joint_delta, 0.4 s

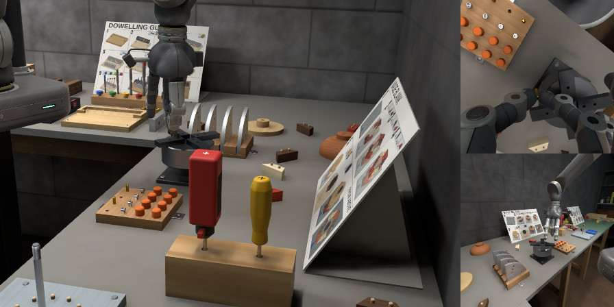R joints 2 17 29 117 -24 58 -128, 469 191 160, -3 2 -100, -82 57 3, 1, tips 0 -13 175, 30 95 176, 0 11 177, -30 95 176. Torso joints 699. Camera 1241 -630 478, -57 76 -33, 80 61 3

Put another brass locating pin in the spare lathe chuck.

R429554512448477508586499t500508497i500500500m500487494r500500500
